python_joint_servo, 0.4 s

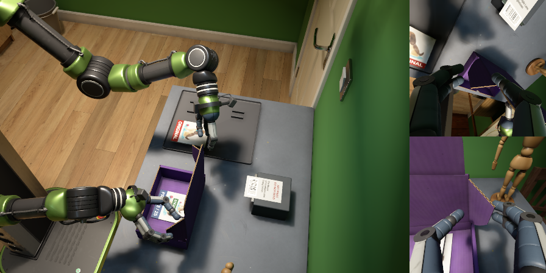R joints -11 -4 109 29 -46 69, 633 -118 165, 88 -16 -44, -10 -98 16, 48, tips 0 -33 145, 12 32 147, -12 32 147. L joints 5 31 84 50 -90 128, 674 153 211, 3 -26 -96, 48 -84 24, 48, tips 0 33 146, 12 -32 146, -12 -32 146. Torso joints 681. Base. Camera 801 -461 1062, -13 58 -80, 98 22 0
right.servo_j([-0.199, -0.071, 1.896, 0.506, -0.806, 1.204])
right.gripper.move(0.048)
right.move_thumb(0.000, -0.033, 0.145)
right.move_index(0.012, 0.032, 0.147)
right.move_middle(-0.012, 0.032, 0.147)
left.servo_j([0.090, 0.538, 1.472, 0.877, -1.575, 2.229])
left.gripper.move(0.048)
left.move_thumb(0.000, 0.033, 0.146)
left.move_index(0.012, -0.032, 0.146)
left.move_middle(-0.012, -0.032, 0.146)
torso.move(0.681)
base.move(0.000, 0.000, 0.000)

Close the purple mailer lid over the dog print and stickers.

right.servo_j([-0.258, -0.064, 1.887, 0.440, -0.770, 1.276])
right.gripper.move(0.047)
right.move_thumb(0.000, -0.034, 0.146)
right.move_middle(-0.012, 0.031, 0.147)
left.servo_j([-0.001, 0.529, 1.451, 0.834, -1.512, 2.281])
left.move_thumb(0.000, 0.034, 0.146)
left.move_index(0.012, -0.032, 0.147)
left.move_middle(-0.012, -0.032, 0.147)
